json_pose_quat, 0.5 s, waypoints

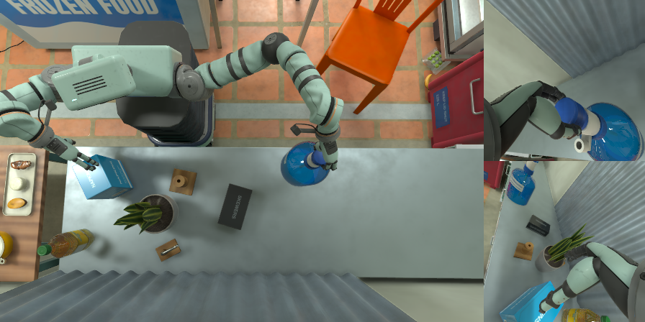R 400 -78 1099, 0 0 -100, 70 71 0, 81, tips 13 -10 103, 18 89 104, 4 90 105. L 403 638 1073, 1 -2 -100, -88 -48 0, 44, tips 12 -10 104, 19 -66 105, 4 -66 105. Base. Camera 520 406 1941, -12 -1 -99, -1 100 -1
{"right": {"position": [0.400, -0.078, 1.099], "rotation": [0.002, -0.378, -0.926, 0.001], "gripper": 0.081, "thumb": [0.013, -0.010, 0.103], "index": [0.018, 0.089, 0.104], "middle": [0.004, 0.090, 0.105]}, "left": {"position": [0.403, 0.638, 1.073], "rotation": [0.008, 0.860, -0.510, 0.010], "gripper": 0.044, "thumb": [0.012, -0.010, 0.104], "index": [0.019, -0.066, 0.105], "middle": [0.004, -0.066, 0.105]}, "base": [0.000, 0.000, 0.000]}

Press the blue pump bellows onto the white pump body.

{"right": {"position": [0.400, -0.078, 1.098]}, "left": {"position": [0.404, 0.638, 1.075], "rotation": [0.009, 0.858, -0.514, 0.010], "gripper": 0.065, "thumb": [0.013, 0.002, 0.104], "index": [0.019, -0.078, 0.105], "middle": [0.003, -0.080, 0.105]}}
